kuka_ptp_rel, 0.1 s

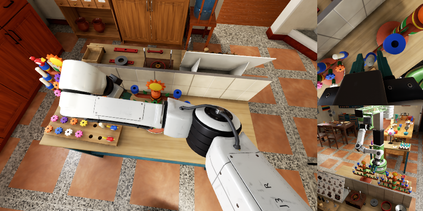R joints -18 59 -85 87 36 -105 116, 728 451 253, 42 -12 -90, -28 -96 0, 32. Torso joints 600. Base. Head 20 63. Camera 502 217 720, 43 16 -89, 35 -94 0

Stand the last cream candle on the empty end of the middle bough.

PTP_REL {A1 -0.16, A2 0.25, A3 0.66, A4 0.96, A5 0.27, A6 -1.25, A7 0.19}
